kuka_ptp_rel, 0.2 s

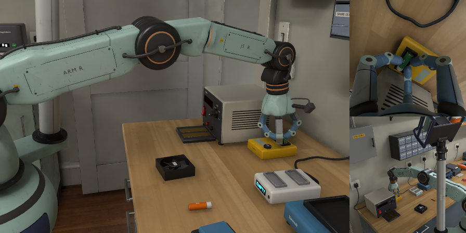R joints -57 65 35 -9 67 -171, 390 615 35, 10 11 -99, -64 -75 -15, 17, tips 0 -20 132, 12 8 131, -12 7 131. Torso joints 254. Camera 642 -308 417, -53 79 -32, 83 55 0

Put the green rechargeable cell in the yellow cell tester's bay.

PTP_REL {A1 0.00, A2 0.05, A3 -0.10, A4 0.00, A5 0.04, A6 -0.01}
GRIP(34.1)
SET_thumb({thumb_x 0.0, thumb_y -1.2, thumb_z 0.0})
SET_index({index_x 1.8, index_y 1.4, index_z 0.9})
SET_middle({middle_x -4.0, middle_y 2.4, middle_z -0.1})
